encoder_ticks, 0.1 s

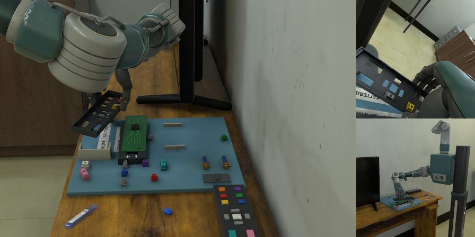R joints 61 21 -78 79 108 -86 -95, 428 51 89, -9 11 -99, -84 52 14, 52, tips 15 13 125, 21 79 125, 4 80 125, -12 79 122, -28 77 109. Torso joints 626. Base. Camera 253 -1047 516, 27 88 -39, 95 -30 -1
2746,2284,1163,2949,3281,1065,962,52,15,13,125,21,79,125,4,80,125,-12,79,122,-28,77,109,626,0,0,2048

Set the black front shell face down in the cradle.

2773,2233,1114,2916,3299,1009,871,37,15,24,123,21,73,125,4,76,125,-12,77,122,-27,76,109,625,0,0,2048
